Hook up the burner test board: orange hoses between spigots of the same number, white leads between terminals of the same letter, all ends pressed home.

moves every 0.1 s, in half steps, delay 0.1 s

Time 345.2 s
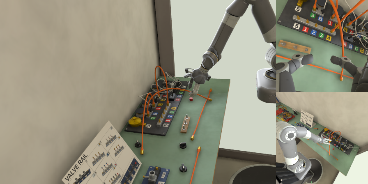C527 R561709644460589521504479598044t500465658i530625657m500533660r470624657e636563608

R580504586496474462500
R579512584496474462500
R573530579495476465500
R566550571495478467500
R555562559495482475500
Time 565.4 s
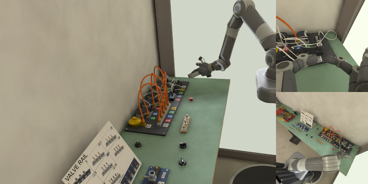C527 R573723732432542560566499576020t500477658i530619662m500521660r470624657e645599677

R479488466484544494500
R478486467478542489500
R475488466474540486500
R473488467474536486500
R471488469478530489500
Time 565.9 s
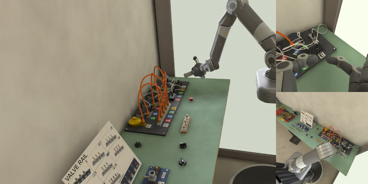C527 R568720723462558572589503545021t500477658i530624657m500521660r470625657e630588659

R471490471482526491500
R460492466484526491500
R439496452487522492500
R425504447488516493500
R427516463493510497500
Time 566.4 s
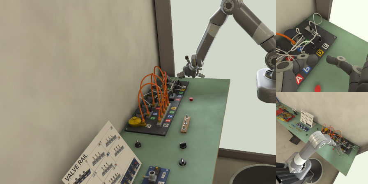C527 R557719712483572568597501523021t500477658i530625657m500521660r470625657e616587645

R438522487
R454524500
R469518504500500500500
R485508503
hold
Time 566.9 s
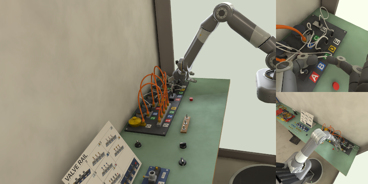C527 R544725709486573567598500520021t500477658i530625657m500521660r470625657e609594645

hold
R501506504
R500516510
R497528521
R496534527
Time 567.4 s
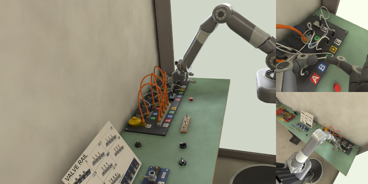C527 R544727711486573567598500520021t500477658i530625657m500521660r470625657e607597647

R496532522
R497528517
R497522514
R498518511
R498514508
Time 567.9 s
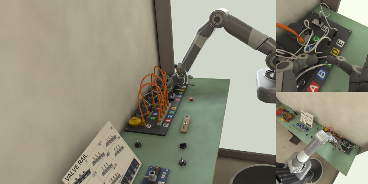C527 R543735717486573567598500520021t500477658i530625657m500521660r470625657e605604650

R499508506
R501504502
R500502500
hold
hold
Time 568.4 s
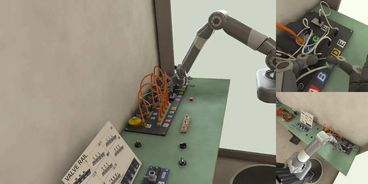C527 R542737718486573567598500520021t500477658i530625657m500521660r470625657e604605650

R500508500
R498516501
R497516507
R497510509
R498506511
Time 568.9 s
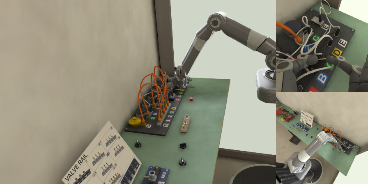C527 R542740719486573567598500520021t500477658i530625657m500521660r470625657e603608651

R499504513
R500502510
R499500506
hold
Rt500499500
hold
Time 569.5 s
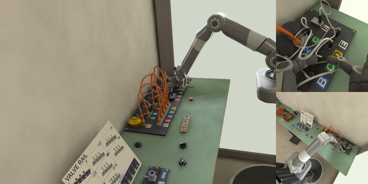C527 R542741721486573567598500520021t500477658i530625657m500521660r470625657e603609652

hold
Rt500505500m500495500
hold
Rm500495500
Rt500504500m500495500
Rm500495500
Rt500504500m500495500
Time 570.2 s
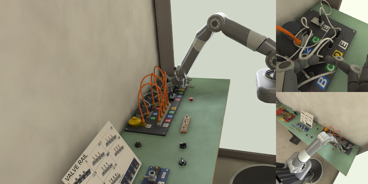C527 R542741721486573567598500520011t500481658i530625657m500515660r470625657e603609652

Rt500504500m500501500
Rt500505499
Rt500504497i500499501m500492496r500499501
Rt500514491i500496503m500475485r500496504
Rt500518486i500493506m500468477r500493506
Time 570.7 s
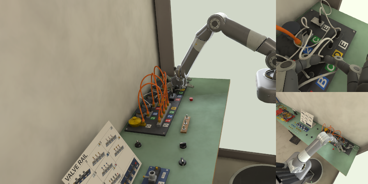C527 R542741721486573567598500520005t500484658i530623658m500513660r470624658e603609652

Rt500517489i500493506m500472481r500492507
Rt500517488i500492506r500493505
Rt500518488i500492506m500471480r500496503
Rt500519487m500470479
Ri500494504m500469478r500495503
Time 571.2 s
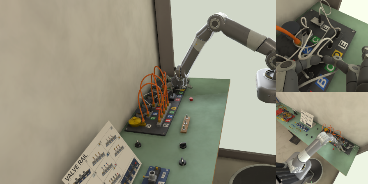C527 R542741721486573567598500520004t500485658i530612667m500512660r470614666e603609652

hold
Rt500520486i500496503m500468477r500496503
Ri500496502m500467476r500495503
Rt500521485m500467475
Rt500522484i500499501m500466474r500498501
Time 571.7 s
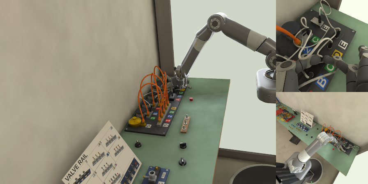C527 R542741721486573567598500520004t500485658i530605671m500512660r470606671e603609652

Ri500496502r500498501
Rt500523484i500497502m500465473r500497502
Rt500523483i500499500m500464472
R498504501i500499500m500464471r500497501
R498508501
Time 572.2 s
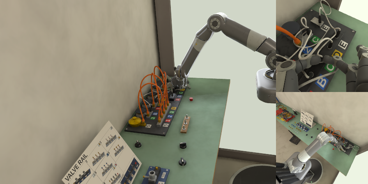C527 R542741721486573567598500520004t500485658i530603672m500512660r470602673e603609652

R498514501t500524482i500496502m500463470r500499500
R500518500i500495502m500462469r500496502
R500524500
R500524500t500525481m500461468r500496502
R500524500
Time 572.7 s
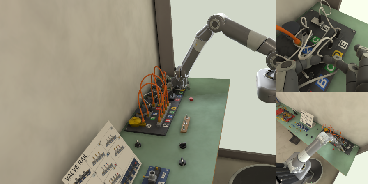C527 R542741721486573567598500520004t500485658i530597675m500513660r470598675e602610652

Rt500526480i500499501m500460467r500498501
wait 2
R500516500i500498501r500499500
R500510500
R500504500
R498498501
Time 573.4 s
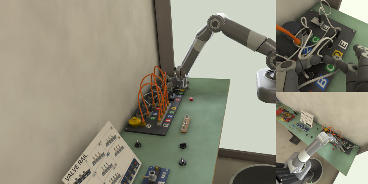C527 R542741721486573567598500520004t500485658i530595676m500512660r470595676e603609652

R498498501
hold
R498498501t500527479m500460465r500499500
hold
Rm500460466r500500501
R498500501t500519486i500507496m500469476r500508496
R498504501t500504494i500517491m500490492r500520489
Rt500493499i500522486m500507499r500524485
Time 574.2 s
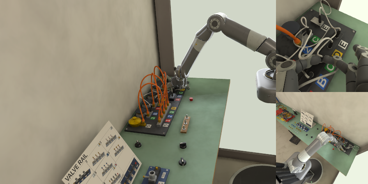C527 R542741721486573567598500520004t500485659i530598675m500512661r470598674e603609652

Rt500491499i500520486m500510499r500517489
R500502500t500490501i500514489m500512501r500513490
Rt500492501i500509493m500507501
R502500499t500494501m500502501
R501498494m500499500
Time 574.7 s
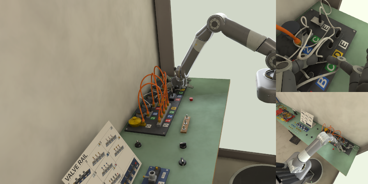C527 R542741721486573567598500520025t500475658i530624658m500523660r470623658e603609652

R502492489t500498500r500501499
R504484485
R503478483t500501500
R503472483t500503500
R504462481
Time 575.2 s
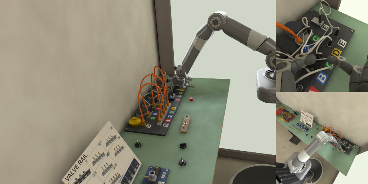C527 R542737717486573567598500520026t500473658i530625657m500522660r470624657e604604649

R505458475t500503500e518464488
R504452471
R507452471
R504470481
R501490494
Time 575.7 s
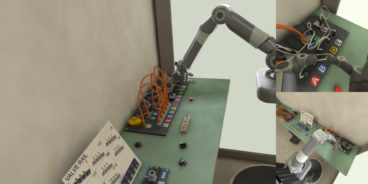C527 R544725710486573567598501521023t500476658i530625657m500522660r470625657e609594645

hold
hold
R514488493
R532478486
R550472488504498499500
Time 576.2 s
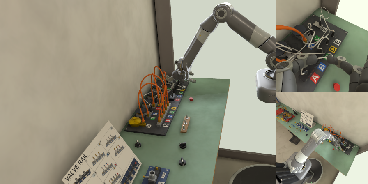C527 R546723709486573567598500520022t500476658i530625657m500522660r470625657e611591643

R563476493510494500500
R564486502518490502500e521476495
R563496511524486503500
R559502520524480503500
R560506525521478503500
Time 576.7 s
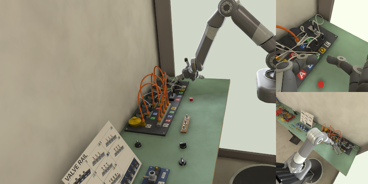C527 R562719709478562575595498530022t500476658i530625657m500522660r470625657e616586643

R557508531512474504500
R551508536502470503500
R546510539497470502500
R539510539494472502500
R530510533493478500500
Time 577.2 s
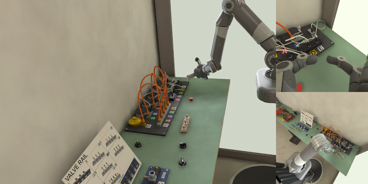C527 R576721719457557570585498553022t500476658i530625657m500522660r470625657e630586657

R523508528496486501500
R511502517497492499500
R502500506
hold
hold
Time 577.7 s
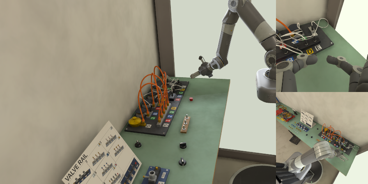C527 R580722723451559564579500561022t500476658i530625657m500522660r470625657e635587661

R515492497t500495500m500505500
R530484491t500487501m500513501
R540478488t500484507m500518509
R543478488t500485509
R538482491t500491507
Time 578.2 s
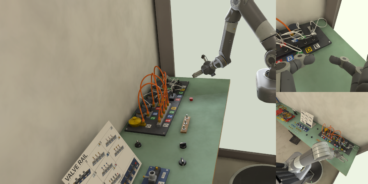C527 R587719721451559564579500561048t500464661i530625657m500536665r470625657e641582659

R530486494
R517492496
hold
hold
Rt500500499
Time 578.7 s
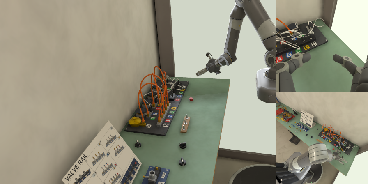C527 R592716720451559564579500561060t500458668i530625657m500541669r470625657e644580658

hold
hold
hold
hold
hold
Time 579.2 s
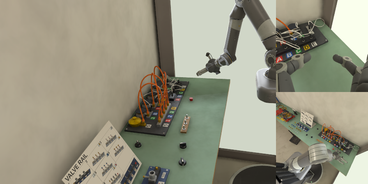C527 R592716720451559564579500561060t500458667i530625657m500541669r470625657e644580658

hold
hold
hold
hold
hold
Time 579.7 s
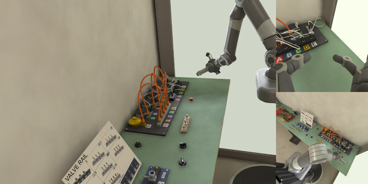C527 R592716720451559564579500561060t500458667i530625657m500541669r470625657e644580658

done
